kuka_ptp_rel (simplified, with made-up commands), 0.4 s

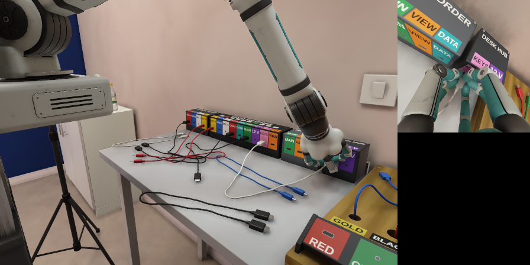R joints 40 60 89 -76 -27 153, 669 -371 63, 71 -2 -71, -25 -94 -22, 20, tips 0 -18 144, 11 -4 141, 9 12 143, -9 18 145, -17 -10 145. Torso joints 807. Base. Camera -31 -608 350, 62 72 -29, 75 -66 -3

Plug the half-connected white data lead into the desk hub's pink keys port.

PTP_REL {A1 0.11, A2 0.01, A3 -0.09, A4 -0.27, A5 -0.03, A6 0.20}
GRIP(0.0)
SET_thumb({thumb_x 0.0, thumb_y 5.8, thumb_z -3.9})
SET_index({index_x -8.2, index_y 2.3, index_z -5.9})
SET_middle({middle_x -5.1, middle_y -6.5, middle_z -5.4})
SET_ring({ring_x 4.9, ring_y -7.2, ring_z -6.3})
SET_little({little_x 7.9, little_y 2.8, little_z -6.2})
